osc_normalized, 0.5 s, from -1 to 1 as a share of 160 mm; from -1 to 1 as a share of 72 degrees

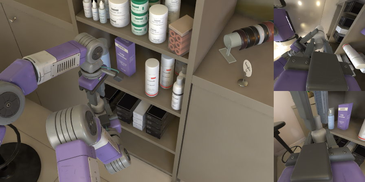R 578 16 120, 85 53 0, 53 -85 0, 44. L 577 13 168, 0 0 -100, 96 -27 0, 35. Camera -69 -290 1039, 62 16 -77, 22 -97 -2

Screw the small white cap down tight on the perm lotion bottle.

[0.000, 0.000, 0.000, 0.000, 0.000, 0.000, 0.19, -0.001, 0.003, 0.002, 0.000, 0.000, -0.003, 0.72]
